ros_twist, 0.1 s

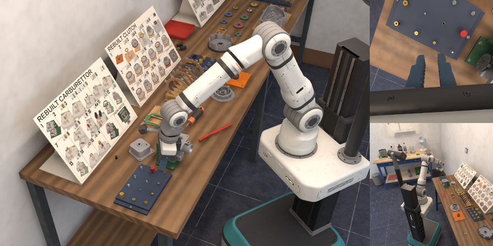R 617 -52 988, 18 -8 -98, -36 -93 1, 19. Base. Camera 1066 941 2119, -36 -66 -66, -88 47 0

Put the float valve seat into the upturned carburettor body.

twist: {linear: {x: 0.222, y: 0.018, z: -0.040}, angular: {x: -0.05, y: -0.13, z: -0.44}}
gripper: {position: 0.019}
cmd_vel: {linear: {x: 0.000, y: 0.000}, angular: {z: 0.00}}
